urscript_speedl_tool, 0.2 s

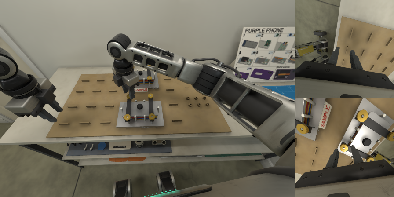R -85 368 341, 0 100 0, 68 0 -74, 39. L -332 341 214, 0 100 1, -3 -1 100, 33. Base. Head -10 50. Camera 474, 0 77 64, 100 0 0

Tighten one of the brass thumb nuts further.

speedl(in_tool([-0.001, 0.051, -0.028, 0.00, 0.00, -2.04]), a=5) # right
rq_move(165) # right
speedl(in_tool([0.000, 0.000, 0.000, 0.00, 0.00, 0.00]), a=5) # left
rq_move(178) # left
set_base([0.000, 0.000, 0.00])
set_head([0.00, 0.00])
